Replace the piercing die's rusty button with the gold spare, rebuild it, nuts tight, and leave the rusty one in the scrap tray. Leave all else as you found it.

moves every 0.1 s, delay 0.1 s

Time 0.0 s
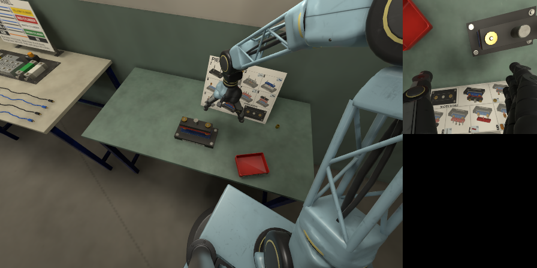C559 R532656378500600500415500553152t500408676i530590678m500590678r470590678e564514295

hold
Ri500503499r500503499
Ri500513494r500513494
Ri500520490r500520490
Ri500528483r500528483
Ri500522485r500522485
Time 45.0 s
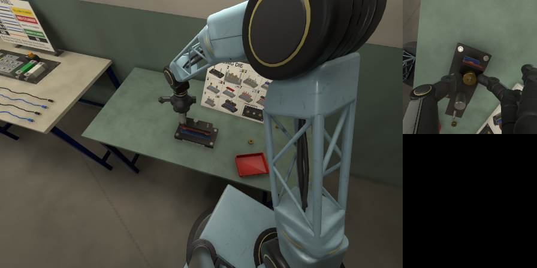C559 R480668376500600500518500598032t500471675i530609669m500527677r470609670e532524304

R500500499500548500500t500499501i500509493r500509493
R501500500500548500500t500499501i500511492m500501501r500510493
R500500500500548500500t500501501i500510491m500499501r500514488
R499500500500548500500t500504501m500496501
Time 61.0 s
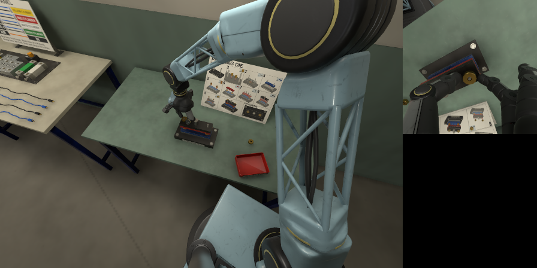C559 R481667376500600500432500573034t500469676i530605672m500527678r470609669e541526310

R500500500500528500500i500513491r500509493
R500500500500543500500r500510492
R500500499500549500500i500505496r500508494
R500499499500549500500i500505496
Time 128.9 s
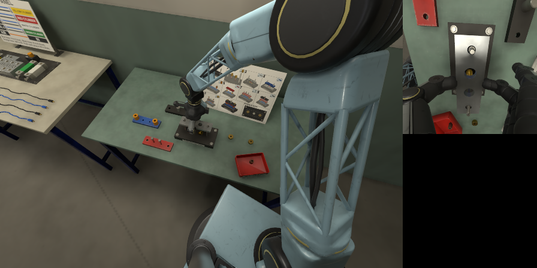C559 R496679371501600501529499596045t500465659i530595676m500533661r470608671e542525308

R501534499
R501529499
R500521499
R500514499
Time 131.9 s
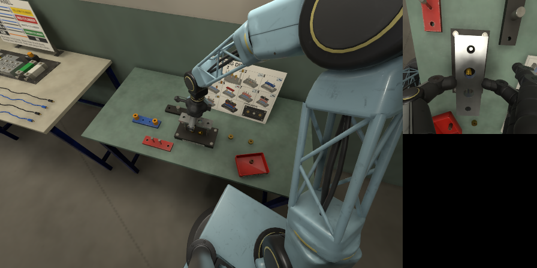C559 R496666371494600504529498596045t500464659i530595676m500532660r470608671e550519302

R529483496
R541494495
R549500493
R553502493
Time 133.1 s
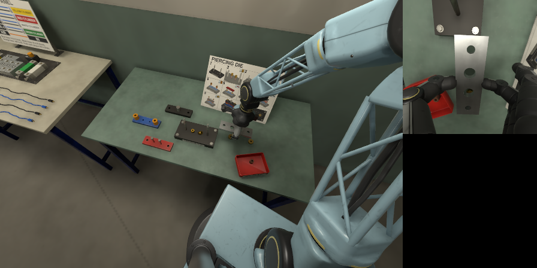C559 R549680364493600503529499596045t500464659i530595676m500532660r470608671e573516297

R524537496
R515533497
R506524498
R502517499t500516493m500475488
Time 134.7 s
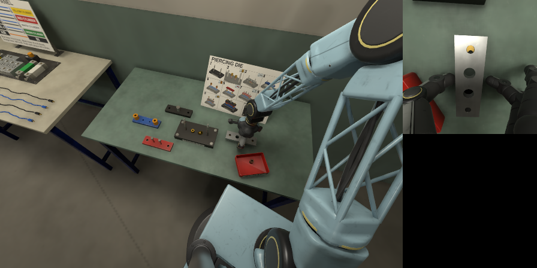C559 R558699363494600503529499596062t500457670i530618663m500543671r470618662e577527312

R498482500497500494500t500502496i500507494m500498498r500506494
R493470501497500495500t500507491m500495493e485484483
R489463502t500511489m500492489e492481476
R477464503t500510492m500490492e489483477
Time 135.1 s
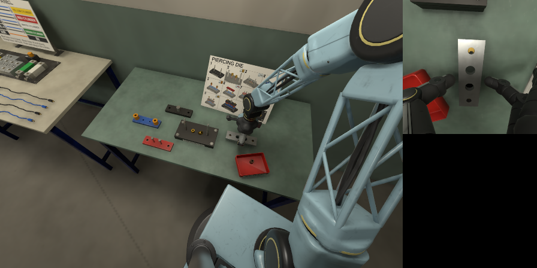C559 R557690363500600500529500596054t500460664i530624657m500538666r470624657e573523307

R463469504m500490496r500501500e483487483
R456472506m500491499e481490487
R455471506t500502500e481492488
R455471505t500503501e482493489
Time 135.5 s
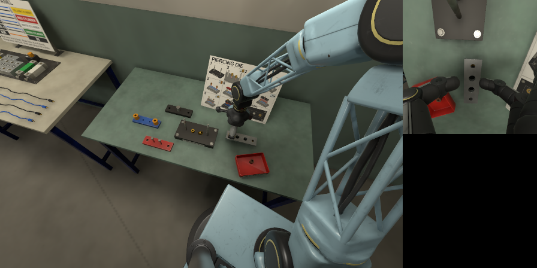C559 R539675365500600500529500596033t500469657i530624657m500526660r470625656e564516298

R455472505t500504501m500499500e483494490
R454475506t500503501e484497494
R452479506e483500498
R453488505e482503505
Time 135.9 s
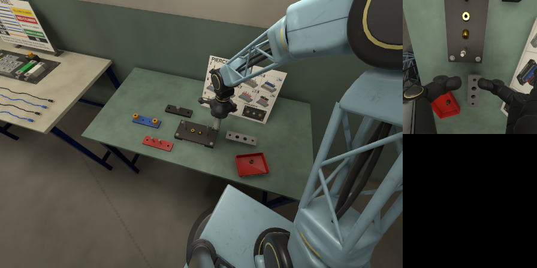C559 R521665367500600500529500596029t500472658i530624657m500525660r470625657e558514295

R457500505e482508511
R467515504e484512518
R478529502e486516523
R487541501
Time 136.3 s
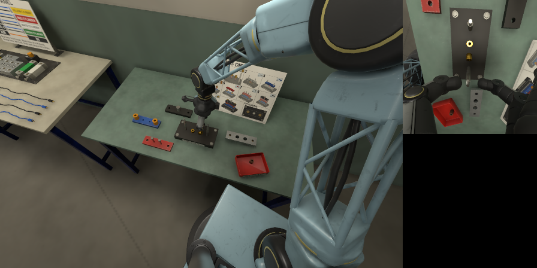C559 R505667369500600500529500596029t500473658i530624657m500525660r470625657e551517299

R493549501
R496548500
R499542500
R500531499
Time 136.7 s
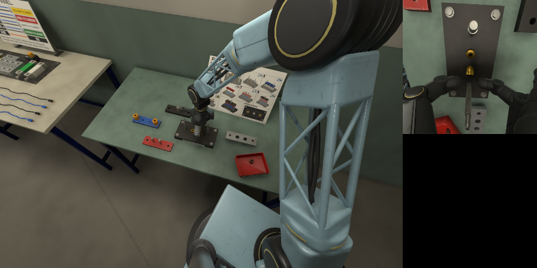C559 R502687369500600499529501596029t500473658i530624657m500525660r470625657e544526311

R500521500m500498500
R500511499t500504500m500495500
R500504499t500507500m500495500
R501501499t500510500m500495500
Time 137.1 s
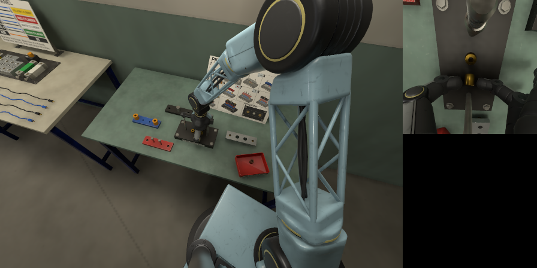C559 R502695369500600500529500596025t500474658i530624657m500522660r470625657e541532316

Rt500504500m500495500
Rt500502500m500495500
R500500500t500498499i500499501m500497499r500499501
Rt500500498i500496503m500495497r500496503
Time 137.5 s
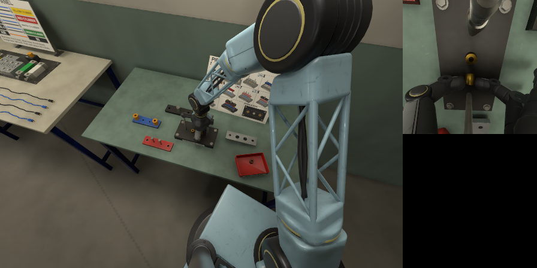C559 R502695369500600500529500596016t500479659i530624657m500518661r470625657e541532316

Rt500502497i500493506m500493496r500492507
R500500500i500492506m500494497r500492506
Rt500505498i500492506m500494497r500492506
Ri500492506r500492506
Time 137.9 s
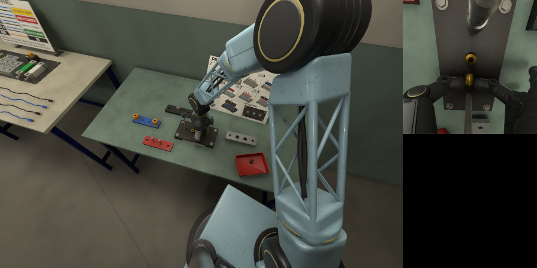C559 R502695369500600500529500596015t500479657i530616663m500517659r470615665e541532316

Ri500492505r500492505
Ri500492505m500493497r500492505
Ri500492505r500492505
Ri500493504r500492505
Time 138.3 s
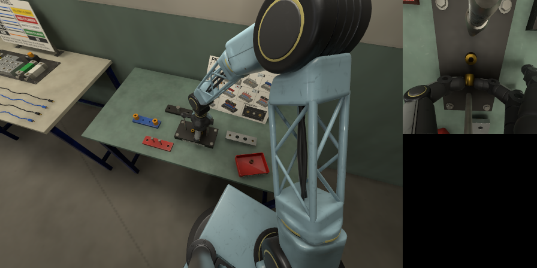C559 R502695369500600500529500596014t500479657i530607670m500517659r470606671e541532316

Rt500505498i500493504r500492504
R500498500i500493504
R500496500
R500495500i500494503r500496502
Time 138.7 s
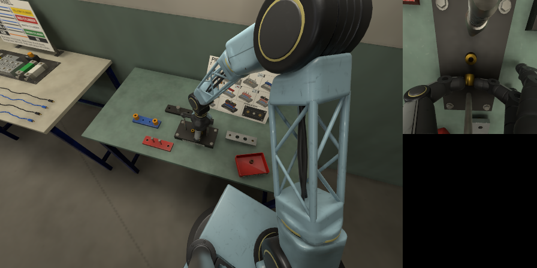C559 R502695369500600500529500596014t500479657i530599674m500517659r470598675e541532316

R500494500
R500490500
R501487499
R501486499
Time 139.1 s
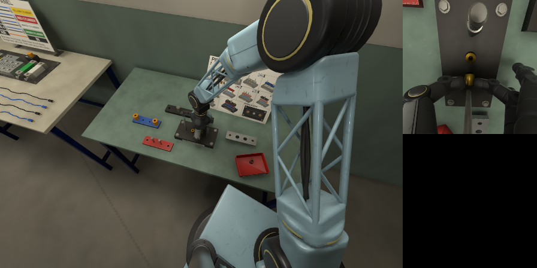C559 R502691369500600500529500596014t500479657i530595676m500517659r470595677e542529314

R500487500
R500492501
hold
hold
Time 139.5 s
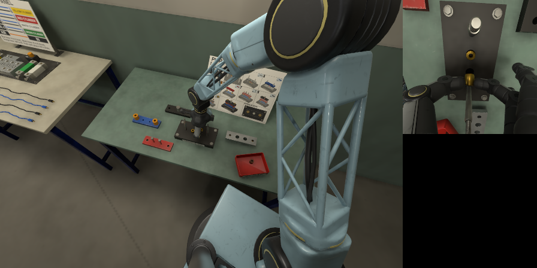C559 R502687369500600500529500596014t500479657i530595676m500517659r470595677e543527312

R499489500
R496478500
R489467502
R481462504499500499500
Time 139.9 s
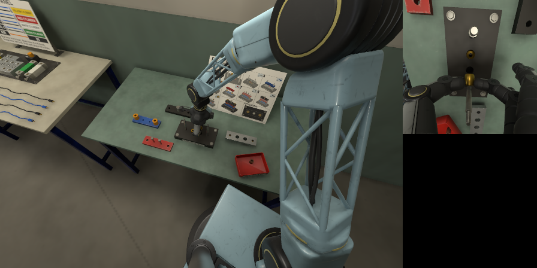C559 R500679370500600500529500596014t500479657i530595676m500517659r470595677e544524308

R475458506498500494500
R472460506498500489500e477499491
R466470507497500486500
R461481509497500485500
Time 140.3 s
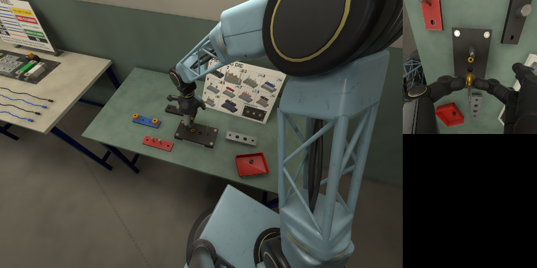C559 R488663372512599498529499596014t500479657i530595676m500517659r470595677e536523304

R459493510497500485500
R462503508497500485500
R475515506498500485500
R487525503498500485500
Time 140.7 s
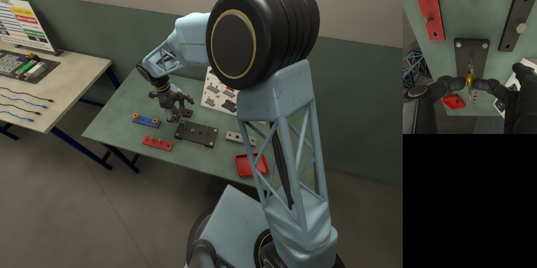C559 R475662375530595494529497596014t500479657i530595676m500517659r470595677e522531309

R496533501498501485500
R499537500497501486500
R501538499497500486500
R502536499498500487500
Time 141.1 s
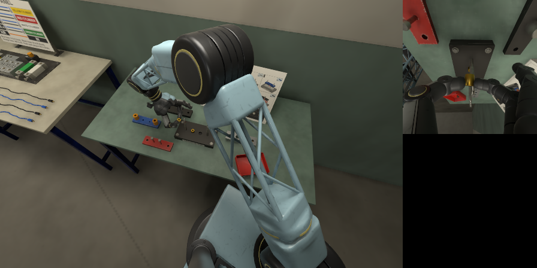C559 R473677376552585489530495595014t500479657i530595676m500517659r470595677e503551317

R502530499499500492500
R502523499500500497500
R502511499
R501503499
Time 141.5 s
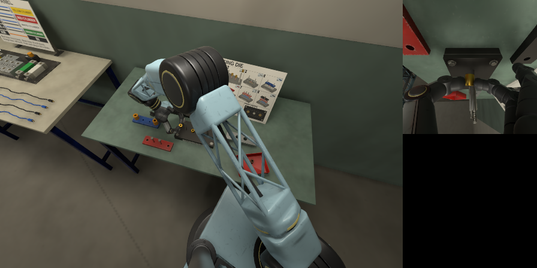C559 R474687376558581488530493595014t500479657i530595676m500517659r470595677e497560320

hold
hold
hold
R500504500
R500509500
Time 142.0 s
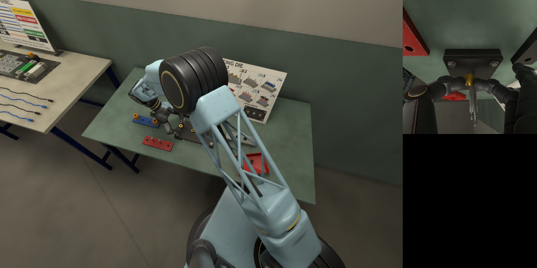C559 R474687376558581488529493595014t500479657i530595676m500517659r470595677e498560320

R500510500
R500507500
R500505499
R500504499
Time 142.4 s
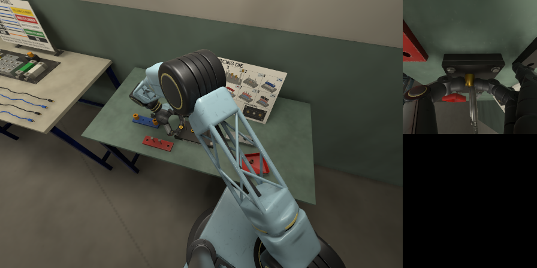C559 R474691376558581488530493595014t500479657i530595676m500517659r470595677e497562321

R501503500
R501501500t500503499m500495498
Rt500501499m500498499
Rt500499500m500501500
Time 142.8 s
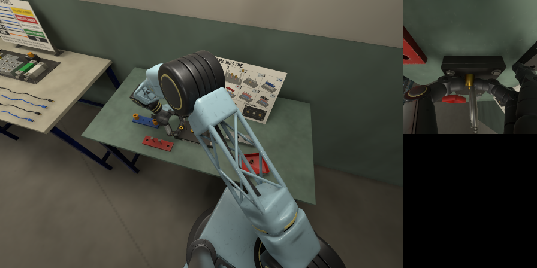C559 R474692376558581488529493595014t500479657i530595676m500517659r470595677e496563321

hold
Rt500499500
Rt500499500m500501500
Rt500497500m500503500
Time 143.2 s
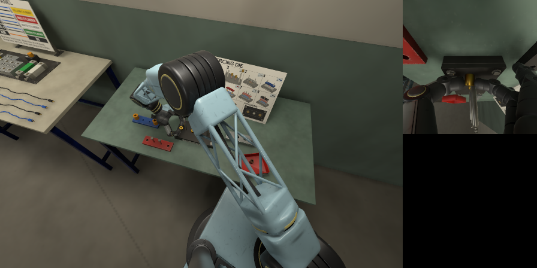C559 R474692376558581488529493595017t500478658i530595676m500518660r470595677e496563321

Rt500492500i500510495m500508500r500510495
Rt500493500i500517491r500517491
R500500500t500496500i500517491r500521487
Ri500516489r500519487
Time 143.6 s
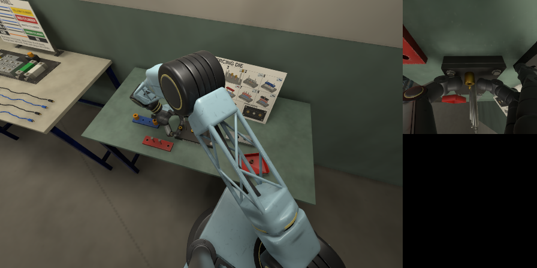C559 R474692376558581488529493595029t500473658i530603672m500524660r470603673e496563321

Ri500514490
Ri500511491r500508493
Rr500504496
hold
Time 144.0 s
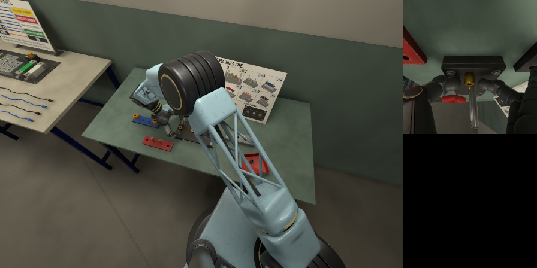C559 R474692376558581488529493595032t500471657i530623659m500526660r470622660e496563321

Ri500503497
Ri500503497r500501499
R501500500500500501500e505498502
R501500500501500507500e514488502
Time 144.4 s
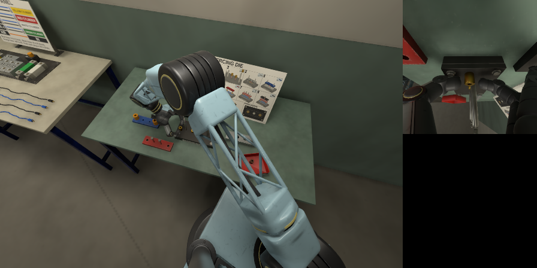C559 R474693376558581488529493595032t500471657i530620661m500526660r470624657e496563321

R501500500503500513500i500503497
R501498499504499517500
R501499499504499519500i500503497
R501499500503500519500i500507494
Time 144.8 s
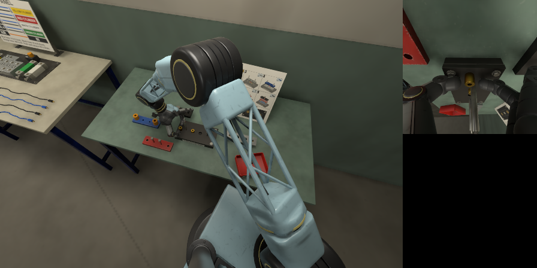C559 R474693376539592493529495595032t500471657i530617663m500526660r470624657e508552321

R500499500503500519500
R501499500504500519500i500508493
R501499499504500519500t500501500i500503497m500499500
R501499500503500517500t500502500m500497499r500499501
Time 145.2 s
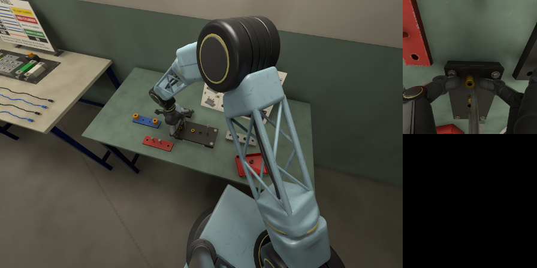C559 R474693376513599498529498596032t500471657i530625657m500526660r470624657e521543320

R501499500502500514500t500501500m500499500r500501500
R501499500501500508500t500501500i500499500m500498499r500499501
Ri500501500m500500501r500501500
R499500500500500501500
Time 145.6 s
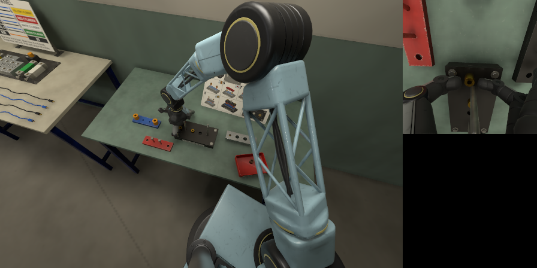C559 R473693376501600500529500596028t500473658i530624657m500524659r470625657e529540321

Rm500499501
Rt500504500m500495500
Rt500508500
Rt500510500m500495500r500501499
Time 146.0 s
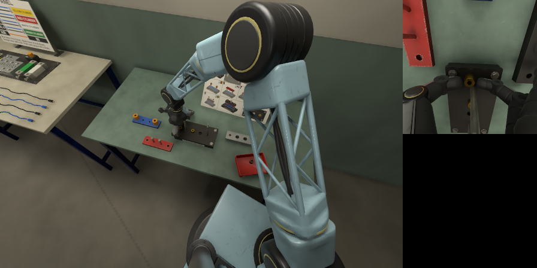C559 R474693376500600500529500596022t500476658i530625656m500521660r470624658e529540321

Rt500503500m500495500
Rt500498500m500495500
Rt500498499i500498502m500496498r500500499
Rt500502498i500494505m500494496r500497502
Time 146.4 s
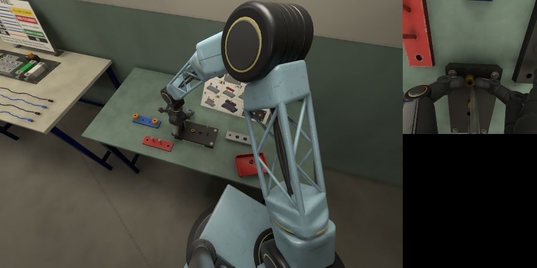C559 R474693376500600500529500596017t500477658i530625657m500518660r470623659e529540321

Rt500505497i500493506m500493495r500493505
Ri500492506r500493505
Rt500506497i500492506m500493497r500495504
Rt500506498i500492506r500498501
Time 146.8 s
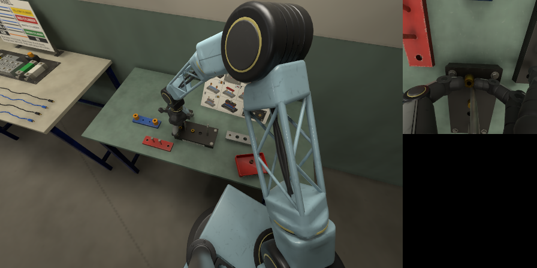C559 R474693376500600500529500596015t500478657i530617663m500517659r470610669e529540321

Ri500492505
Ri500492505m500492497r500499500
R500498500i500492505r500495503
R500496500i500492505r500493504
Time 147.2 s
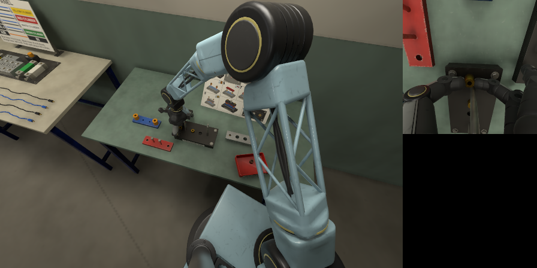C559 R474693376500600500529500596014t500480657i530607669m500517660r470608670e529540321

R500491500i500492505m500491496r500493504
R500485500i500492504
R500472500r500496502
R501461499
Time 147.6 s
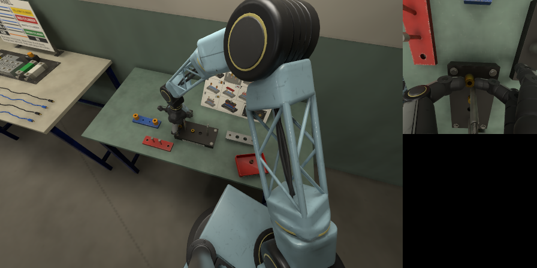C559 R473686376500600500529500596014t500480657i530597675m500517660r470601674e531536318

R501453499e516479482
R500452499i500498501r500497501
R503457500
R507465498
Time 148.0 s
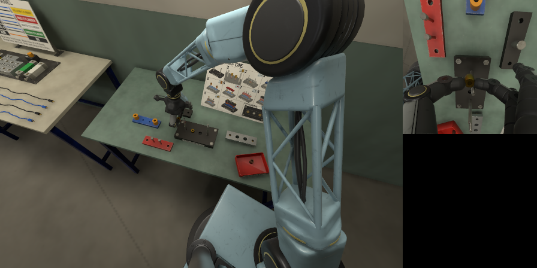C559 R474667376500600501529499596014t500480657i530595676m500517660r470597675e537527310

R519479496r500498501
R531492494
R539506492
R540517491
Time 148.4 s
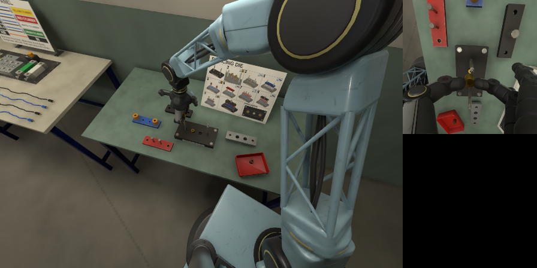C559 R483662374500600500529500596014t500480657i530594677m500517660r470595676e542522305

R534528492
R527534494
R522538495
R519537495
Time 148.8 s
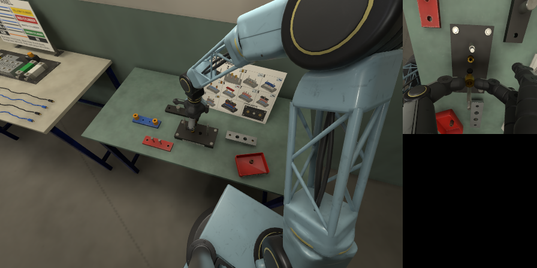C559 R498676370500600500529500596014t500480657i530594677m500517660r470595676e547524308

R512531497
R505523499
R501513499
hold
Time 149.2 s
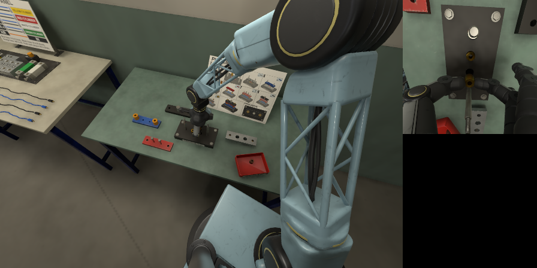C559 R501687370500600500529500596014t500480657i530594677m500517660r470595676e546527312

hold
hold
R500503500
R501507500501500501500
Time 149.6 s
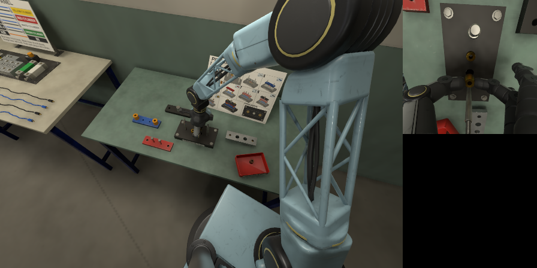C559 R501687370500600500529500596014t500480657i530594677m500517660r470595676e546528313

R501509500
R500509500501500501500
R500508500
R500506500
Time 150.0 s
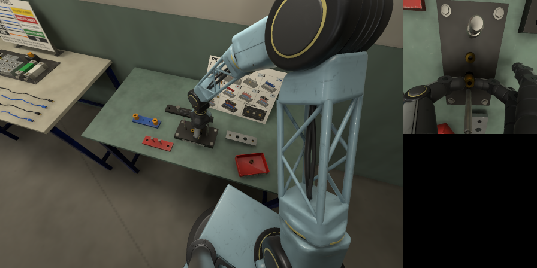C559 R501691370499600501529499596014t500480657i530594677m500517660r470595676e545529315

R500505500
R500505499
R500505499
R500505500
